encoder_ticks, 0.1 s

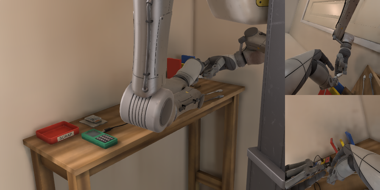R joints 18 13 -10 84 73 -61 11, 618 -59 103, -27 84 -47, 96 28 -4, 2, tips 17 37 123, 19 62 124, 7 48 70, -11 46 62. L joints 4 7 -39 82 -3 20 -12, 593 -36 115, 81 -42 -40, -13 53 -84, 15, tips 15 -29 134, 16 -72 135, 7 -47 80, -11 -43 71. Torso joints 835. Base. Camera -574 415 449, 93 -18 -31, -21 -98 -4
2258,2193,1932,3009,2873,1357,2169,2,17,37,123,19,62,124,7,48,70,-11,46,62,2096,2130,1610,2984,2016,2278,1916,15,15,-29,134,16,-72,135,7,-47,80,-11,-43,71,835,0,0,2048

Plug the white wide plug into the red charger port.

2258,2193,1932,3009,2873,1357,2169,0,18,41,121,20,58,122,7,48,69,-11,46,62,2109,2106,1619,2911,2036,2379,1892,11,16,-33,134,16,-69,135,6,-47,80,-11,-43,71,835,0,0,2048
